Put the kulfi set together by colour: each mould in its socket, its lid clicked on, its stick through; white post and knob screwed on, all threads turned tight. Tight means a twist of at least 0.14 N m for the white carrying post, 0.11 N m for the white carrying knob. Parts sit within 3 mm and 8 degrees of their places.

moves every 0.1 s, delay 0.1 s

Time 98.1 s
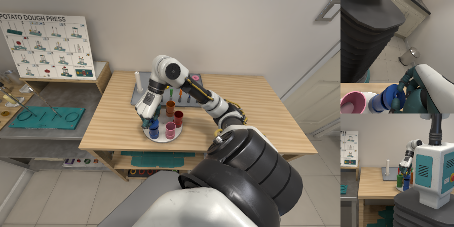C552 R484611322500600500444500417007t518531606i518562608m506545563r490542556l478542551e560601321 E456550

hold
R500500499
R500503499500500501500
R500507500
R500509500
R500509499
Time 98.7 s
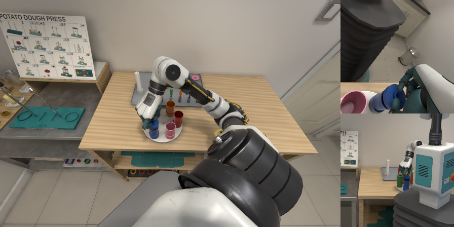C552 R484613322499600500444500417007t518531606i518562608m506545563r490542556l478542551e561601321 E456550

R499508499
R499507499
R499507499
R499506499
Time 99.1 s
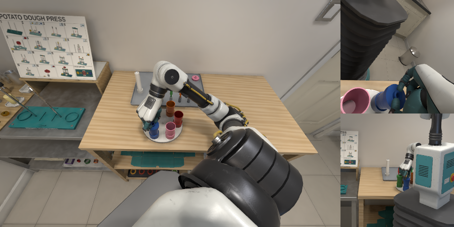C552 R484617322499600500444499417007t518531606i518562608m506545563r490542556l478542551e561603319 E456550

R499507499
R499507500
hold
hold
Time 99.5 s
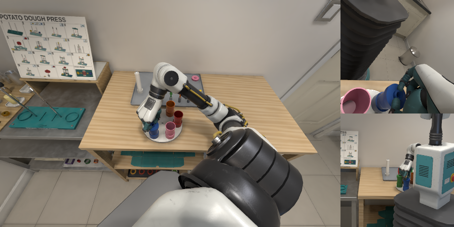C552 R484618322499600500444499417007t518532605i518563606m506545563r490542556l478542551e561604319 E456550

R499503500t500504499i501495499
R499501500t500501500i500498500
R499499500t500499500i500501500
R499497500t500497500i500502500
R499492499
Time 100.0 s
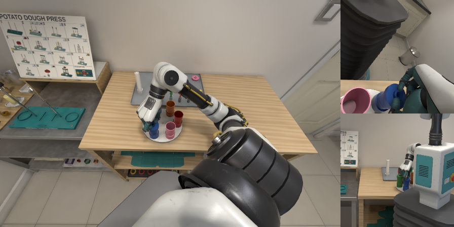C552 R484618322499600500444499417007t518532605i518563607m506545563r490542556l478542551e561604318 E456550

R500487499
R500485502500502500500m500499504r500498502l500499501
R501487507500504500500t499499501i499501501m500500506r500498506l501498505
R503490516500508500500m500500506r500499505l500499504
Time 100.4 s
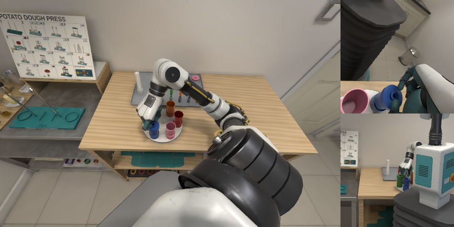C552 R485615322499600500444500417010t518529605i518565607m506545563r490542556l478542551e562601320 E456550

R505492523500512500500m500500506r500500503l500500504
R507494531500517500500i500501500m500499505r500500502l500499504
R508496537500520500500r500500502l501499504
R509497540500521500500m500500502r500500502l501499503
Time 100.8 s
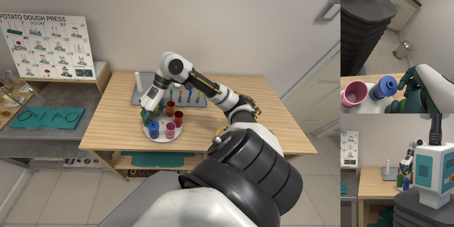C552 R486611329499600500434499425011t517528606i517565608m507544571r490541561l478540556e570590323 E456550

R508497540500521500500r500500502
R508497540500522500500r500500502
R508498541500522500500r500500502
R508499541501521500500
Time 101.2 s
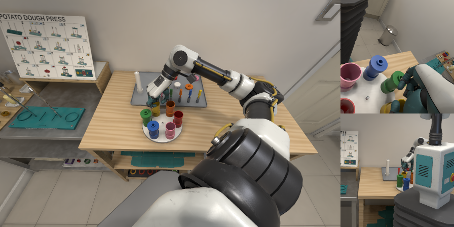C552 R490611347500600499414499449012t517528606i517566607m507543574r490540564l479539559e578575324 E456550

R508499540501521500500
R508499540501521500500r500500501
R509498540501521500500
R508499540501521500500
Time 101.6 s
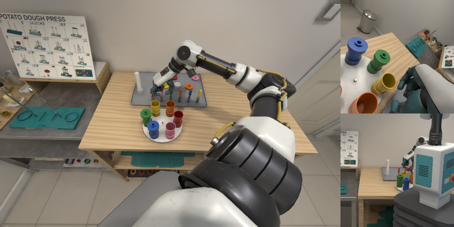C552 R494611361500600499404499473012t517528606i517566607m507544574r490540566l479539559e580569324 E456550

R508500540500521500500
R508502540500521500500
R509503540500522499500
R509505540501522499500
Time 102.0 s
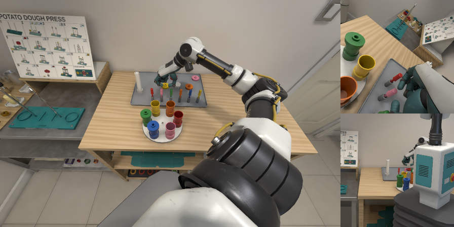C552 R497611377499600499400499501012t517528606i517566607m507544574r490540566l479539559e577575325 E456550

R508508540501521499500
R509510541501521499500
R508511540501521500500
R509510540501521500500
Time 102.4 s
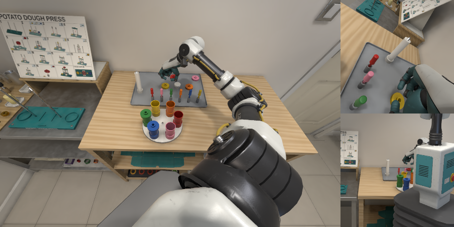C553 R502614396500600499406500534012t517528606i517566607m507544574r490540566l479539559e569586326 E456550

R509511539501521499500
R509511540501521499500
R508512540501522499500
R508511540501522499500
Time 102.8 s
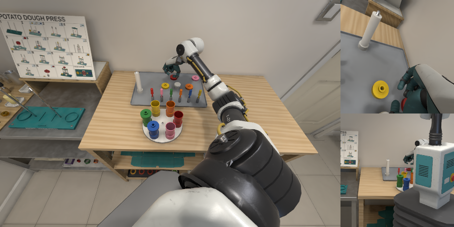C553 R506619412500600499419500559012t517528606i517566607m507544574r490540566l479539559e556593329 E456550

R508511539501521499500
R508510534501518499500
R507509528502516500500
R505508520502511499500
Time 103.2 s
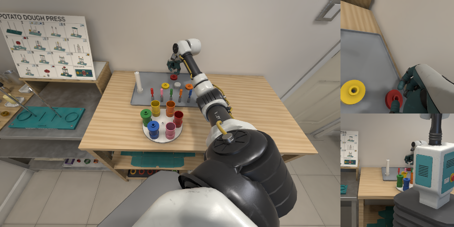C553 R509625427500600499439501579012t517528606i517566607m507544574r490540566l479539559e541592333 E456550

R503507512501507499500
R500503505501503499500
hold
hold
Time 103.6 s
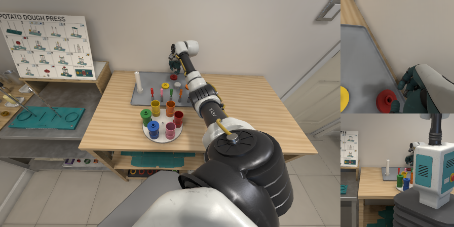C553 R511628433500600499448501585012t517528606i517566607m507544574r490540566l479539559e534590335 E456550

hold
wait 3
R501497497
hold
hold
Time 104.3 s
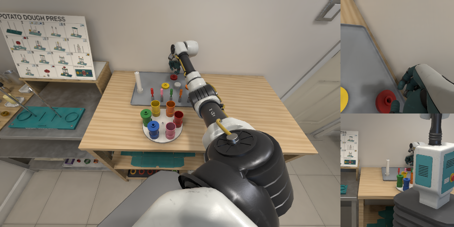C553 R511628434500600500448500585012t517528606i517566607m507544574r490540566l479539559e534590335 E456550

hold
R500504497
R500511497
R500517497
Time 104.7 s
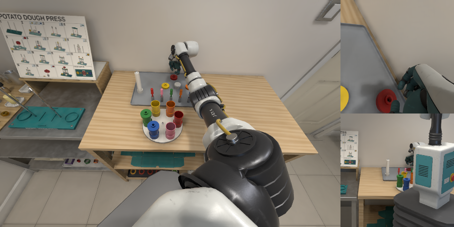C553 R511629433500600500448500585012t517528606i517566607m507544574r490540566l479539559e535590335 E456550

R500516498
R499514498
R500511498t500505500i500495500
R500506498
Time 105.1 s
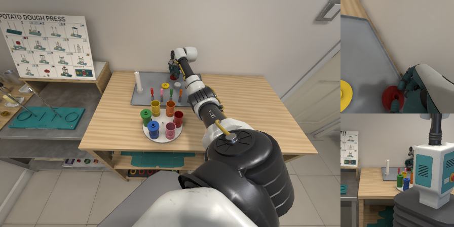C553 R511636433500600500448500585012t517528606i517566607m507544574r490540566l479539559e534592334 E456550

hold
R500500497t500497500i500495500
Rt500499499i500498499
Rt501502498i501497498m500500498r500500498l500501498
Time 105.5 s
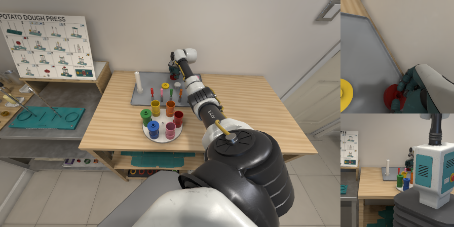C553 R511637434500600500448500585008t517530606i518561608m507544574r490540566l479539559e533592334 E456550

Rt501507498i501497498m500500497r500500497l501500497
Rt501506498m500500497r500500497l501500497
Ri500495498m500500497r500500497l501501498
Rt500505498m500500497r500500497l501501498
Ri501494498m500500497r500500497l500500498
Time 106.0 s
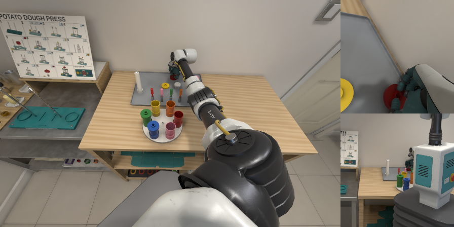C553 R511637434500600500448500585006t518531606i518562607m507544570r490540563l479539556e533592334 E456550

Rm500500497r500500497l500500498
R501496498
R500490498m500500497r500501497l500501498
R500482496
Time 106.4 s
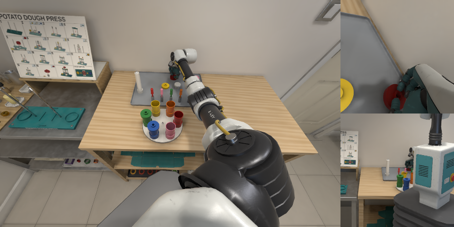C553 R511637433500600500448500585006t518532606i518562607m507544567r490540559l479540554e533592334 E456550

R499475492500501500500
R498473484m500501498r500501499l500501499
R496472475500502501500
R495472465
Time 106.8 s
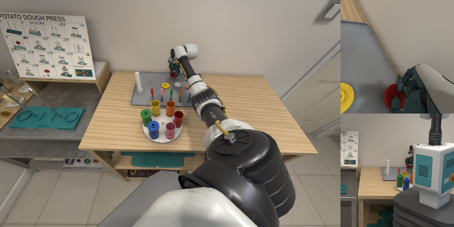C553 R510630431500600500449500586006t518532606i518562608m507544564r490541557l478541552e538594333 E456550

R493472457500502500500r500501499
R492473455500502500500
R491474459499502500500
R493476468499502501500
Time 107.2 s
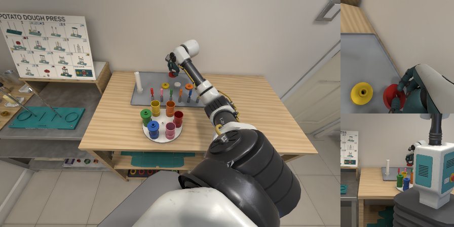C553 R508620416501600501451499587006t518532606i518562608m507545563r490542556l478542551e553597326 E456550

R495478478
R498483486
R499490494499500500500
hold
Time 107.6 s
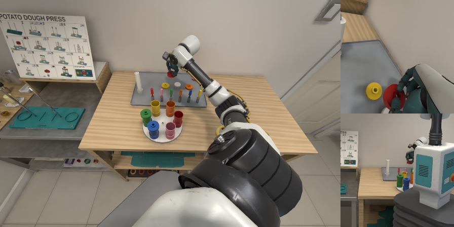C552 R506612407500600501453499588006t518532606i518562608m507545563r490543556l478542551e562594325 E456550

hold
hold
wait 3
R500498499
hold
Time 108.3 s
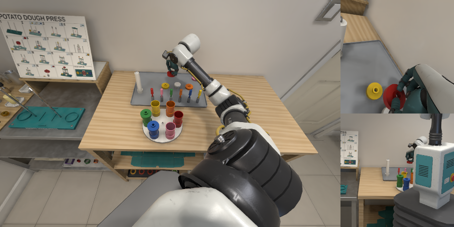C553 R506612407500600500453500588006t518532606i518562608m507545563r490543556l478542551e561594325 E456550

R500498499
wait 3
R500499499e500498499
Re499496497
Re498494495
R500499498e498492494
